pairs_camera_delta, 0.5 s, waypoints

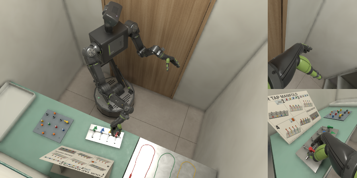R -137 353 1508, 3 98 22, -99 5 -10, 13, tips 16 27 124, 15 66 125, 7 44 64, -10 43 57, -22 41 52. L 339 -181 1692, 32 95 3, -89 31 -32, 96, tips 15 12 123, 21 -106 124, 4 -106 125, -13 -107 122, -28 -104 102. Base. Camera 1542, 3 -50 -86

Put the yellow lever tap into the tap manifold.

R: position x=-60 y=-32 z=-23 rotation rx=+0.5 ry=-5.8 rz=-9.9 grip=+5 thumb thumb_x=+0 thumb_y=-4 thumb_z=+0 index index_x=+0 index_y=+4 index_z=+0 middle middle_x=+0 middle_y=-1 middle_z=+10 ring ring_x=+0 ring_y=-3 ring_z=+7 little little_x=+1 little_y=-3 little_z=+6 | L: position x=+0 y=+0 z=+0 | base forward=+0 left=+0 turn_left=+0.0
